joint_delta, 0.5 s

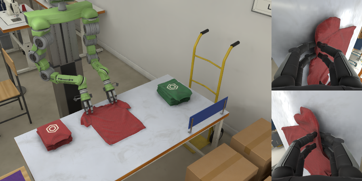R joints -33 -35 43 89 130 83 22, 459 -77 28, 60 -11 -79, -78 13 -61, 0, tips 20 -5 147, 18 11 148, -18 8 148, -18 -7 147. L joints -11 -34 26 108 156 72 -13, 455 145 28, 61 -5 -79, 79 -5 62, 0, tips 19 6 147, 18 -10 146, -18 -8 146, -18 8 148. Torso joints 736. Base. Camera 1957 -712 1322, -67 48 -57, 59 81 -1

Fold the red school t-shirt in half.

R498496509503495519487531t499481499i500512499m500515499r500484499 L500495508506494520492531t500518500i500487501m500485500r500515498 B500500500
